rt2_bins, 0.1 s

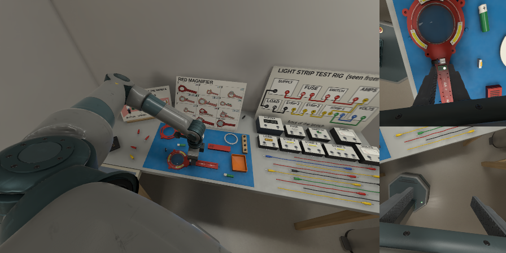R 449 -427 430, 0 0 -100, 0 -100 0, 128. L 441 226 28, 0 0 -100, 92 39 0, 25. Base. Head 33 50. Camera 120 41 755, 54 35 -77, 55 -84 0

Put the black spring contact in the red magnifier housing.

0 128 128 128 128 128 128 0 126 137 133 128 128 132 205 128 128 128 128 128
